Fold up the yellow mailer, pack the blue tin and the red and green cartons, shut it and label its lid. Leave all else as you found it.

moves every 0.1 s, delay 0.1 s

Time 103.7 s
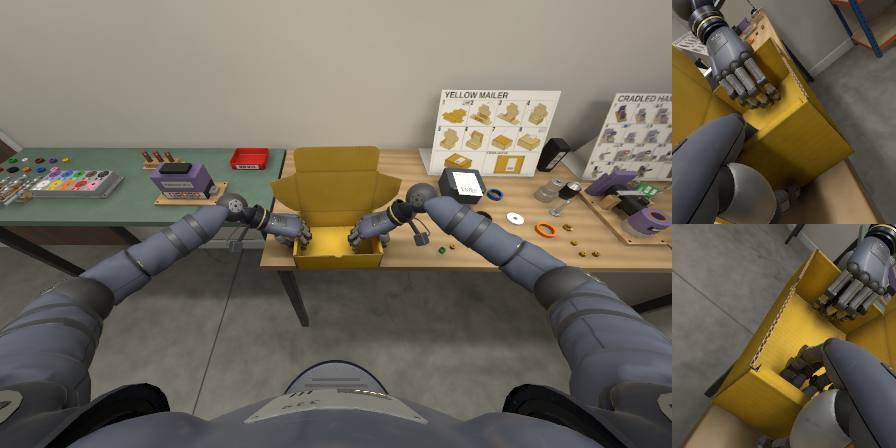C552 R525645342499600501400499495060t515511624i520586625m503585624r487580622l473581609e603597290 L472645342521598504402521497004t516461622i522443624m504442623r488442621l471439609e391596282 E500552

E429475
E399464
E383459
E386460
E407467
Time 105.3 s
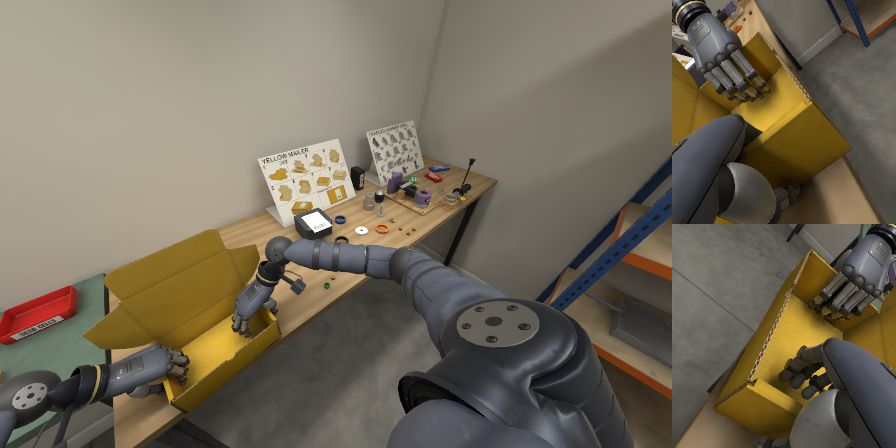C538 R449646329501600501427501432058t515511624i521583625m504585625r487580622l473581609e542601339 L409649294507600507426509433004t516460622i522441624m504441624r488442621l472441609e384598198 E460538

R502498500t500504500m500499500
R501499500500500501500t500512499i500494500m500497500r500498500l500498500 L500499497
R500500501499500501500t500504500i500496500m500495500
R501501502t500504500i500495500m500495500r500495500l500495500 Lt502476488i500516493l500499500
R502501502t500497500m500495500l500496500 L501501502
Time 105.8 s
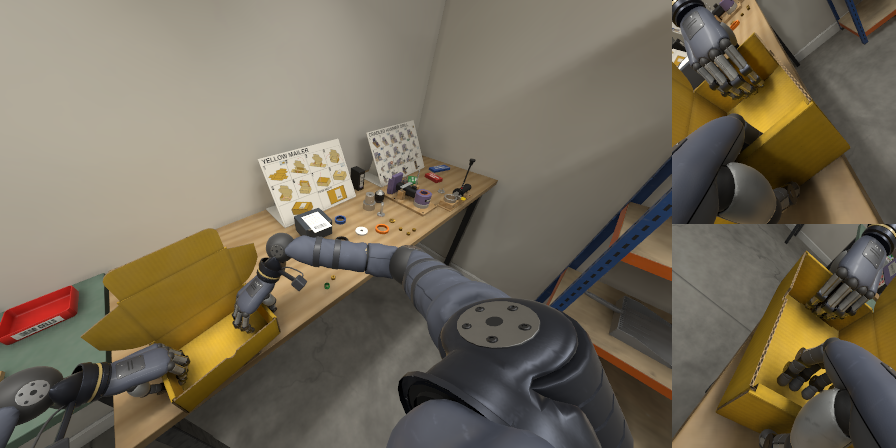C538 R449645330500600500427500432047t515517624i521578625m504580625r487579622l472581609e543600340 L409649294507600506427509433004t516460622i520441624m504441624r488442621l473442609e383598199 E460538

R502501501499500501500i500496500m500495500r500495500l500495500
R502501501i500496500m500495500r500496500l500496500
R501501502i501496500m500495500r500495500l500494500
R501501502499500501500i501496500m500495500r500496500
R501501502i500496500m500495500r500494500l500495500
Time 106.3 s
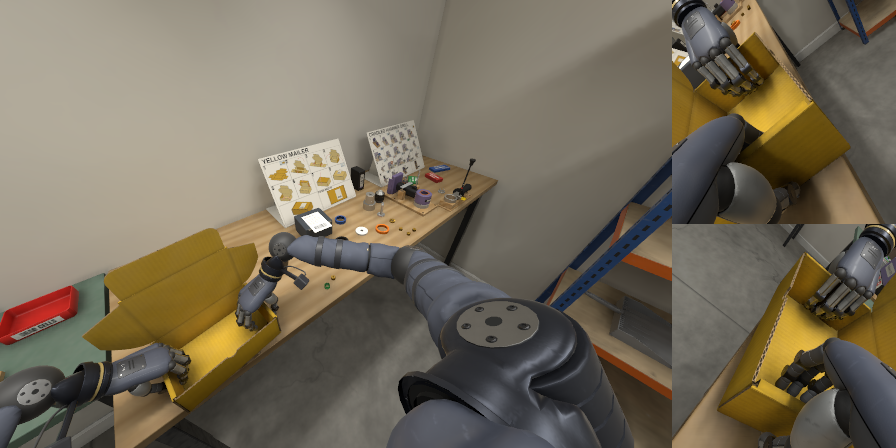C538 R450646331499600499427498432043t515515624i521572625m504573625r487572622l472573609e543600339 L409649294507600506427509433004t516460622i521441624m504441624r488442621l473441609e383598199 E460538

R502501501i500496500m500495500l500496500
R502501501499500501500i500496500m500495500r500494500l500495500
Ri500496500m500495500l500496500
R501501501i500496500m500495500r500494500l500495500
R501501501500500501500i500496500m500495500l500496500
